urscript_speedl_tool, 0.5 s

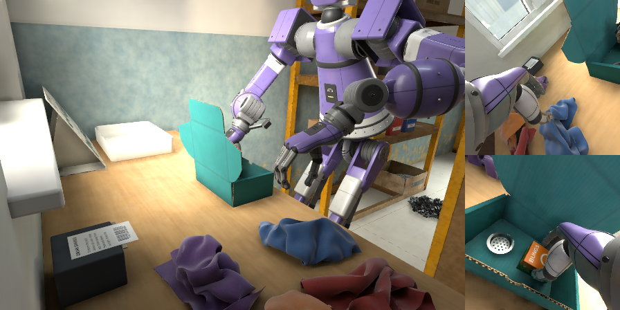R -12 368 909, -2 100 -1, -83 -2 -55, 50, tips 15 13 124, 22 78 125, 4 78 125, -12 78 122. L 144 262 595, -10 100 -2, 98 10 18, 44, tips 15 -18 124, 21 -77 125, 4 -77 125, -12 -77 122. Base. Camera 1155, 1 33 94, 100 -2 0

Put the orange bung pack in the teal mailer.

speedl(in_tool([-0.001, 0.001, 0.021, 0.00, 0.00, 0.00]), a=5) # right
rq_move(128) # right
set_thumb([0.000, -0.037, 0.006]) # right
set_index([0.001, 0.022, 0.004]) # right
set_middle([-0.001, 0.012, 0.003]) # right
set_ring([-0.001, 0.005, 0.001]) # right
speedl(in_tool([0.000, 0.000, 0.000, 0.00, 0.00, 0.00]), a=5) # left
rq_move(138) # left
set_thumb([0.000, 0.000, 0.000]) # left
set_index([0.000, 0.000, 0.000]) # left
set_middle([0.000, 0.000, 0.000]) # left
set_ring([0.000, 0.000, 0.000]) # left
set_base([0.000, 0.000, 0.000])
